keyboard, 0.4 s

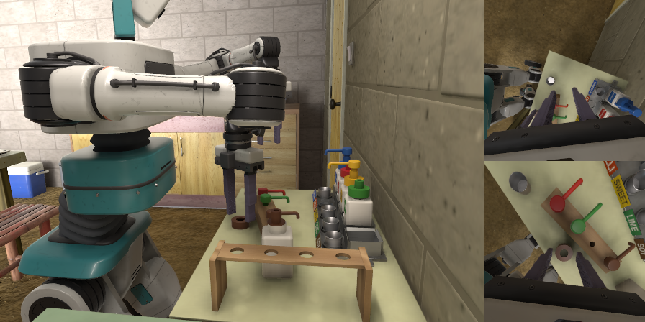R -14 324 819, 0 100 0, 67 0 -75, 61. L 74 177 1017, 0 100 0, 94 0 33, 42. Base. Camera 359, -1 23 97, 100 3 0

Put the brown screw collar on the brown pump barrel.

R> f17 x23
